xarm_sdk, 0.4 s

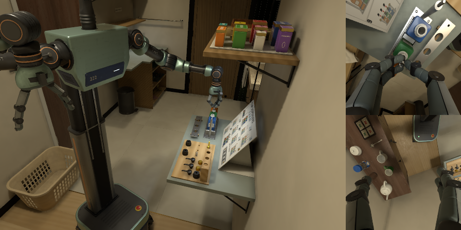R 331 -395 551, 0 0 -100, 0 100 0, 126, tips 0 -75 146, 12 74 147, -12 74 147. L 428 622 183, 2 4 -100, -65 -76 -4, 0, tips 0 10 145, 12 -7 146, -12 -7 146. Base. Camera 940 -649 882, -48 72 -51, 82 57 3
right.set_servo_cartesian([330.9, -394.6, 550.8, 180.0, -0.1, -180.0])
right.set_gripper_position(850)
right.move_thumb(0.0, -74.9, 145.6)
right.move_index(11.5, 73.6, 146.7)
right.move_middle(-11.5, 73.6, 146.7)
left.set_servo_cartesian([428.0, 622.1, 183.3, -177.7, 0.6, -40.7])
left.set_gripper_position(0)
left.move_thumb(0.0, 10.0, 144.7)
left.move_index(11.5, -7.1, 146.1)
left.move_middle(-11.5, -6.7, 146.0)
base.move(0.0, 0.0, 0.0)

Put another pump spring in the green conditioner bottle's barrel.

right.set_servo_cartesian([331.2, -394.2, 550.9, 180.0, -0.1, -180.0])
left.set_servo_cartesian([428.4, 621.9, 165.1, -177.6, 0.6, -40.7])
left.move_thumb(0.0, 5.7, 142.6)
left.move_index(11.5, -3.7, 144.3)
left.move_middle(-11.5, -3.5, 144.3)
base.move(0.1, 0.0, 0.0)
